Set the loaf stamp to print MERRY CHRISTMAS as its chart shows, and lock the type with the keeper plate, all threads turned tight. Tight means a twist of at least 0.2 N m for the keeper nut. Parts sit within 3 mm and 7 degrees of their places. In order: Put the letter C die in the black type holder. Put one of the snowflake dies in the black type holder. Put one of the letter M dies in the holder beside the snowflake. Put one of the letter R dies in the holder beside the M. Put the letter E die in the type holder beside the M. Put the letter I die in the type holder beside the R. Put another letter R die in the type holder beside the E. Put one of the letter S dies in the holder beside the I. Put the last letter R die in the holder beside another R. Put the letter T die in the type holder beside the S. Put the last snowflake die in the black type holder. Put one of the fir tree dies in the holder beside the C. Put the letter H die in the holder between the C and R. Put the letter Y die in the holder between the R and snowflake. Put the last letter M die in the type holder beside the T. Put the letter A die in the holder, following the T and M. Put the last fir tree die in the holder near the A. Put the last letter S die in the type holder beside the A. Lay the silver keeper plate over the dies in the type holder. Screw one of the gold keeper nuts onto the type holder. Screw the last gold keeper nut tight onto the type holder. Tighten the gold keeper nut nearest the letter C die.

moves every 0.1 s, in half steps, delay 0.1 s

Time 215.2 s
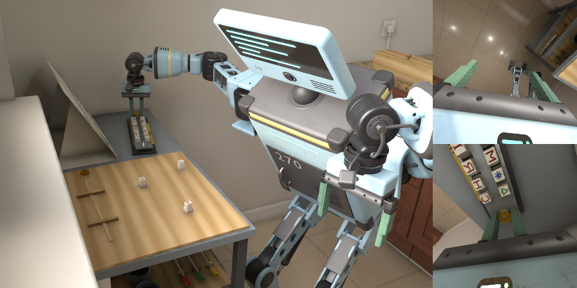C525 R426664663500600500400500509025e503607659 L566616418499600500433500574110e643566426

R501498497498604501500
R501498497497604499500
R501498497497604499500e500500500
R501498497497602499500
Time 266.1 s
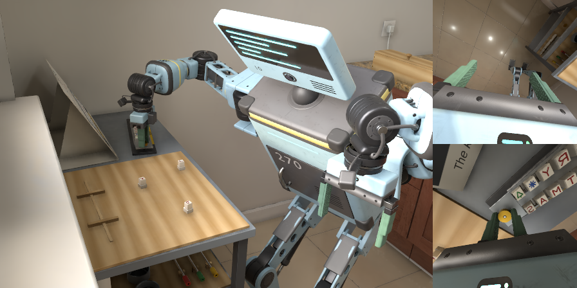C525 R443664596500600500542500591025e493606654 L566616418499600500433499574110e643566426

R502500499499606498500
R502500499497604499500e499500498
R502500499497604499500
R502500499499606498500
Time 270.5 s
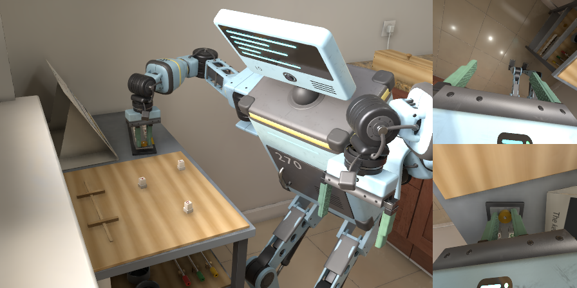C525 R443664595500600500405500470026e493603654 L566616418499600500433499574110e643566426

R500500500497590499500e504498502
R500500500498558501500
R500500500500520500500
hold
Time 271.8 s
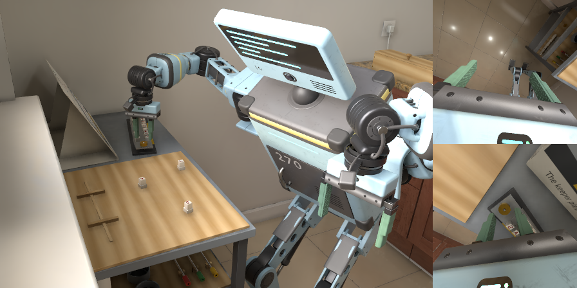C525 R443657599500600500401500513040e496603655 L566616418499600500433499574110e643566426

R484498560501448502500
R483500567501440502500
R482500568501438502500e524498508
R481500571503436501500e523506509
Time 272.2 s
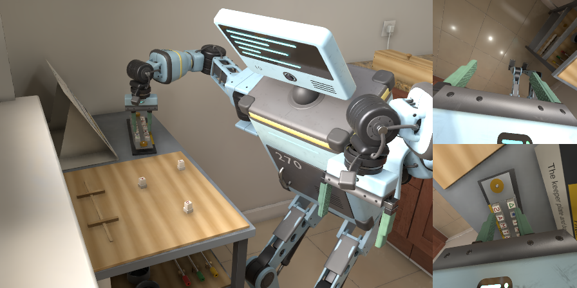C525 R439657612500600500404500471040e502602658 L566616418499600500433499574110e643566426

R481500571503436501500
R481500571500436500500
R481500571500438500500
R481500571501438502500e509504504
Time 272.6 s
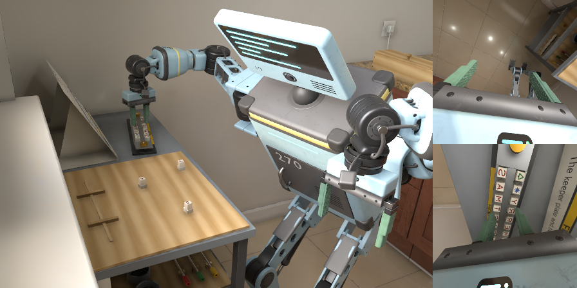C525 R434657628500600499429500430040e505602659 L566616418499600500433499574110e643566426

R481500571501436502500e507506503
R483500570503436501500e501508502
R483500570503436501500e498508501
R482500568501436502500e496508500
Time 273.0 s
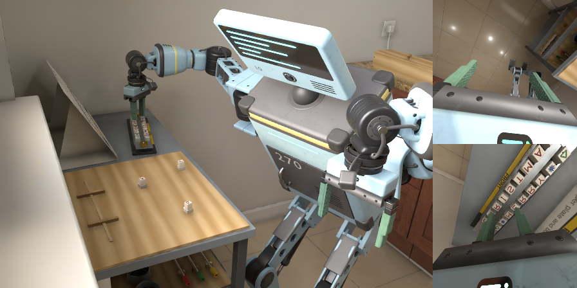C525 R430657644500600500469500405040e506604659 L566616418499600500433499574110e643566426

R480500569501438502500
R480502569501438502500
R485506562501444502500
R488508552503452501500
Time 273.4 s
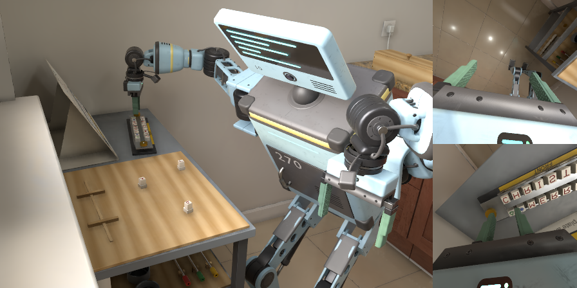C525 R426657658500600499514499401040e504604659 L566616418499600500433499574110e643566426

R491510534502468499500
R495510518500484500500
R497506507501494502500
hold
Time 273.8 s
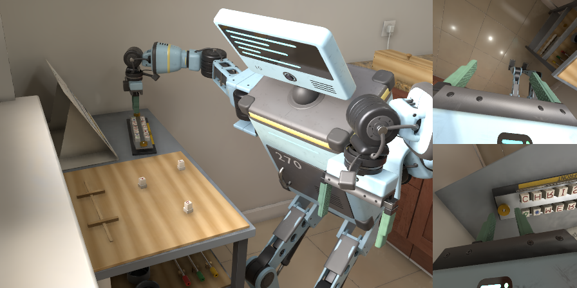C525 R425659663500600500530500404040e502605658 L566616418499600500433499574110e643566426

hold
hold
R503510501
R507520503e502510503
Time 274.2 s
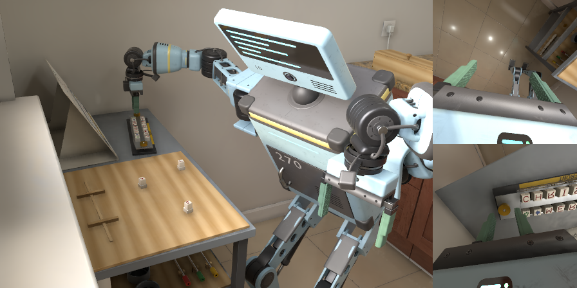C525 R425660663500600500530500404040e503605658 L566616418499600500433499574110e643566426

R506524501
R503522501
R501514502
hold
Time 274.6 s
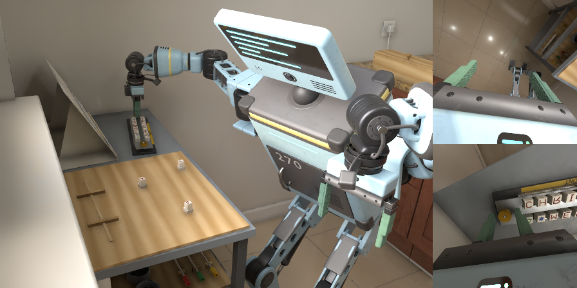C525 R426664664500600500529500404040e503606659 L566616418499600500433499574110e643566426

hold
R499500498500500500476
hold
R500500500
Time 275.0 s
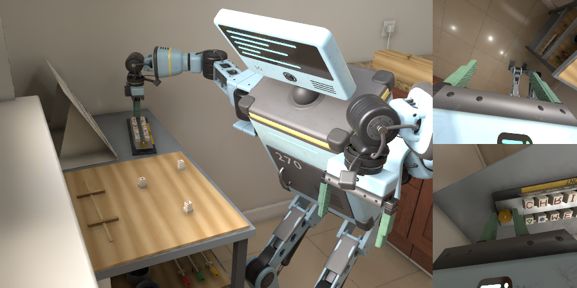C525 R426664663500600500529500404026e503606659 L566616418499600500433499574110e643566426

hold
R500500500500504500490
R500500500500530500490
R500500500499558498500
R500500500499572498500e502500499
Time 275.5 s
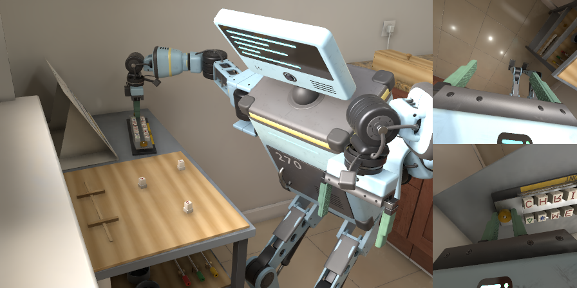C525 R426664664500600500515500401025e503606659 L566616418499600500433499574110e643566426

R500500500500574500500
R500500500498574501500
R500500500498574501500e503498501
R500500500499574498500
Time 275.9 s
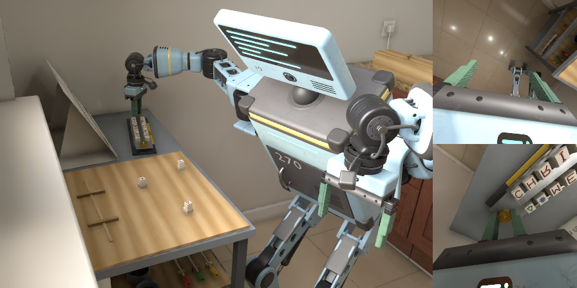C525 R426664663500600500460500408025e503605659 L566616418499600500433499574110e643566426

R500500500499574498500
R500500500500574500500e500498500
R500500500498570501500
R500500500498554501500
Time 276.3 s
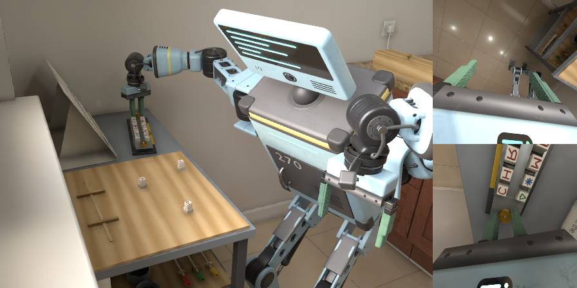C525 R426664663500600501419500442025e503605659 L566616418499600500433499574110e643566426

R500500500500536500500
R500500500500528500500
R500500500500526500500
R500500500500526500500
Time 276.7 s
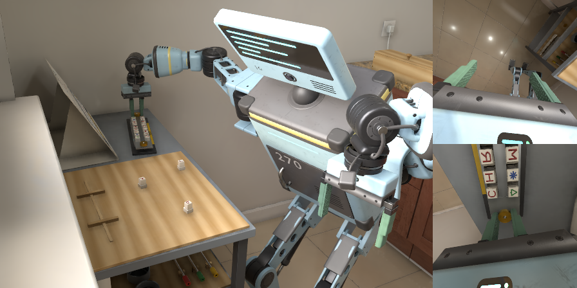C525 R426664663500600500406500465025e503603658 L566616418499600500433499574110e643566426

R500500500497526499500e503506501
R500500500497526499500
R498500501500526500500
R500500500500526500500
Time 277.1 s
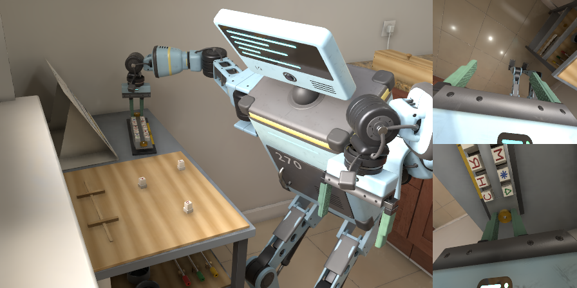C525 R426664663500600500401500483026e503604658 L566616418499600500433499574110e643566426

R500500500500526500500
R500500500500524500500
R500500500500528500500
R500500500500546500500e500502500
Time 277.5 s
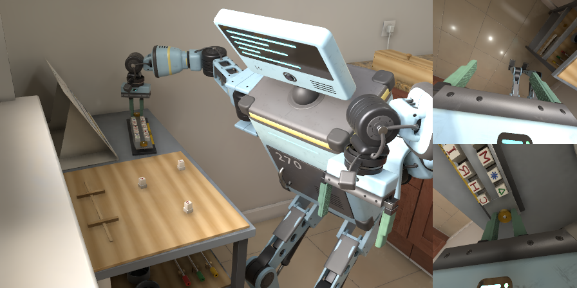C525 R426664664500600500400500502025e503603658 L566616418499600500433499574110e643566426

R500500500500564500500
R500500500498572501500
R500500500498570501500
R500500500499554498500e497500499
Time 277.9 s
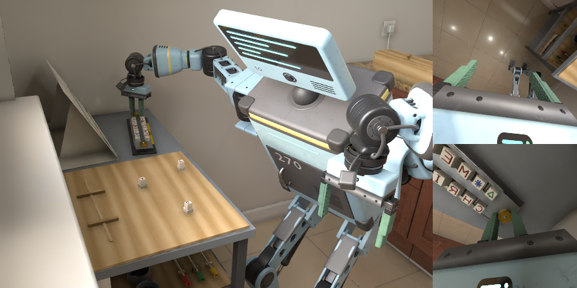C525 R426664664499600500412499547026e503602658 L566616418499600500433499574110e643566426

R500500500499536498500
R500500500500526500500
R500500500500524500500
R500500500500526500500
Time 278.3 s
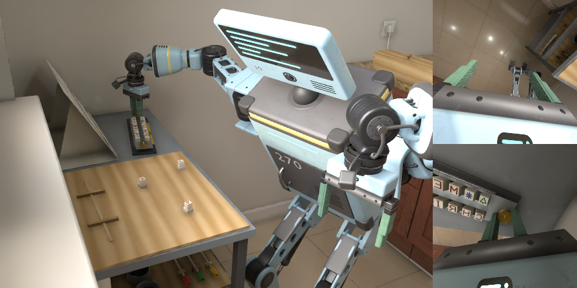C525 R426664663500600500427500568025e503602658 L566616418499600500433500574110e643566426

R500500500500530500510
R500500500500546500508e500500500
R500500500500560500500
R500500500498542501500
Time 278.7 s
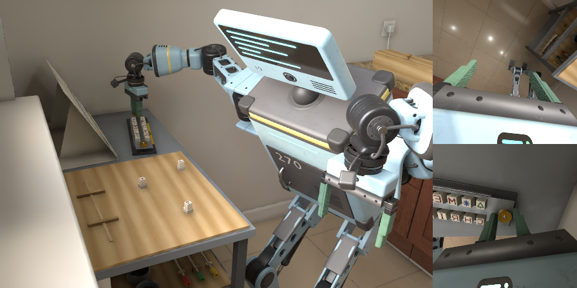C525 R426664664500600500449500586033e503601658 L566616418499600500433499574110e643566426

hold
hold
hold
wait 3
R499502498500494500500
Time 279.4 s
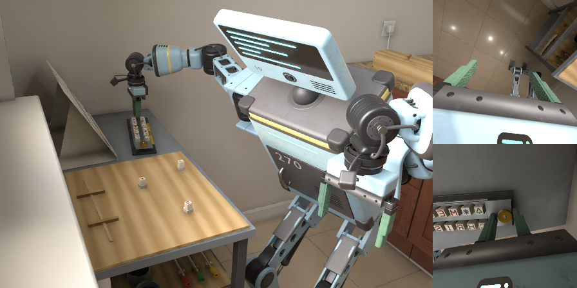C525 R426664664499600500460500592033e503601658 L566616418499600500433499574110e643566426

R499502498502458499500
R500502500502416499500e498510501
R500500500500400500500
R500500500500396500500
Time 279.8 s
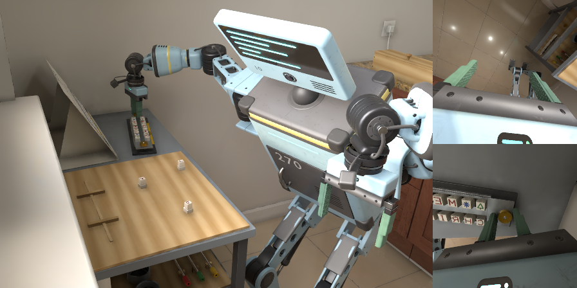C525 R426665663500600500427500568033e503602658 L566616418499600500433499574110e643566426

R500500500503396501500e504510502
R500500500501396502500
R500500500501396502500
R501500502503410501466e501506502
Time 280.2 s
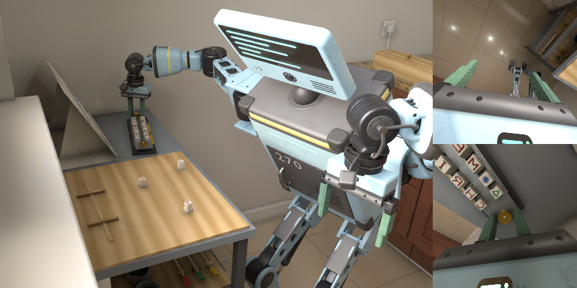C525 R426665663500600500400500496033e503604658 L566616418499600500433499574110e643566426

R500500500500482500500
R500500500499560498500
R498500501500596500500e499494498
R500500500500602500500
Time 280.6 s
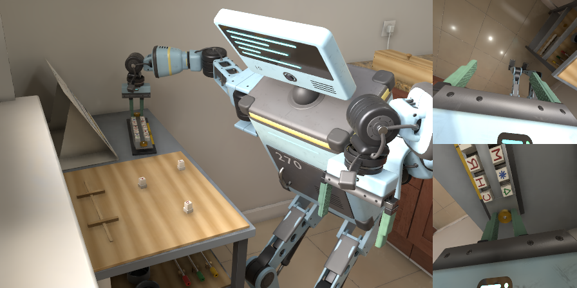C525 R426665664500600500400500500026e503603658 L566616418499600500433499574110e643566426

R499500498498604501500e500496500
R500500500497604499510
R500500500497604499507e499492498
R500500500500596500500
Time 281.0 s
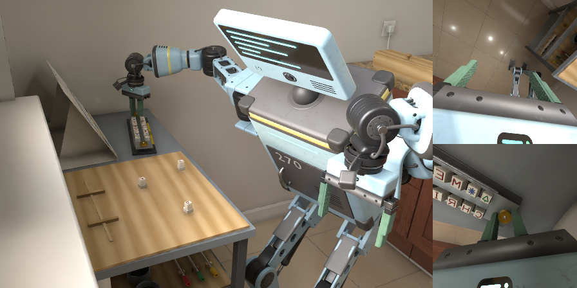C525 R426665663500600500428500569035e503602658 L566616418499600500433499574110e643566426

R500500500500560500500
hold
hold
hold
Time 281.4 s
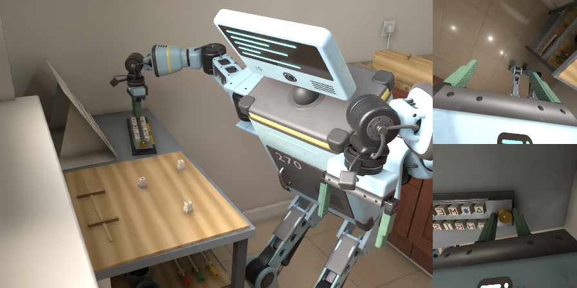C525 R426665663500600500457500590033e503601658 L566616418499600500433499574110e643566426

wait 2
R500500500500476500500e504510502
R500500500500454500466
R500500500500464500500
hold
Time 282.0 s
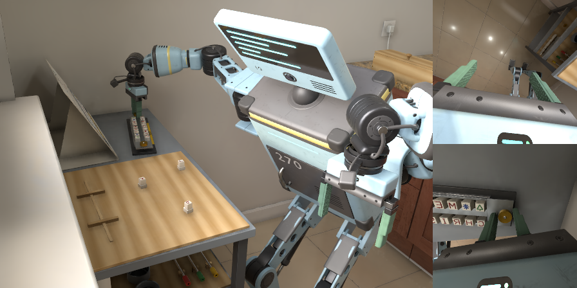C525 R426665663500600500440500580026e503602658 L566616418499600500433499574110e643566426

hold
R500500500500502500500
R500500500500514500500
R500500500500528500500
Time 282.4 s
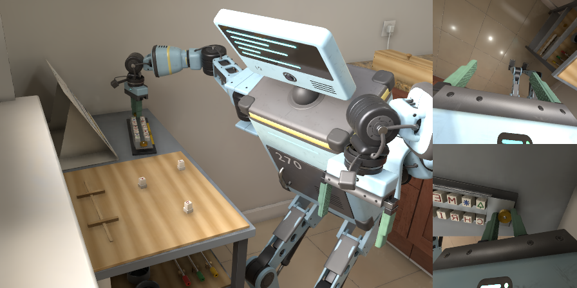C525 R426665663500600500439500579025e503602658 L566616418499600500433499574110e643566426

R500500500500532500500
R500500500500530500500
R500500500500520500500
hold
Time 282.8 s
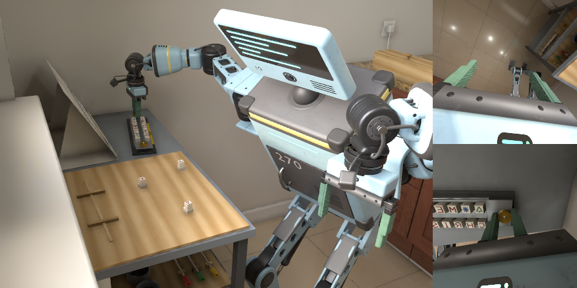C525 R426665663500600500457500591025e503601658 L566616418499600500433499574110e643566426

hold
R500500500500500500510
R500500500500500500509
hold
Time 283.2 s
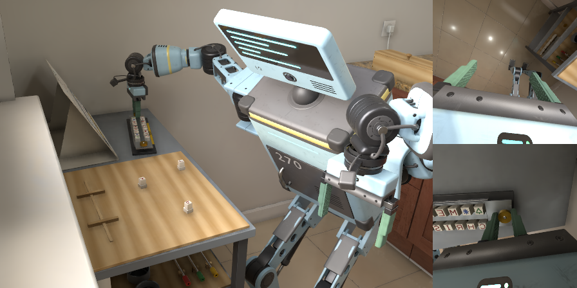C525 R426665663500600500459500591034e503601658 L566616418499600500433499574110e643566426

hold
R500500500500492500500
R500500500500454500500e501510502
R500500500500414500500
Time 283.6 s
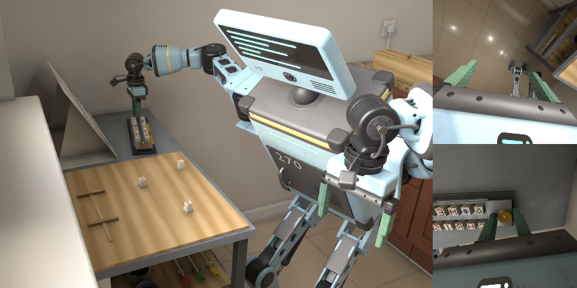C525 R426665663500600500453500588034e503601658 L566616418499600500433499574110e643566426

R500500500501396502500e502512503
R500500500503400501500
R500500500502438499500
R499500498500478500500
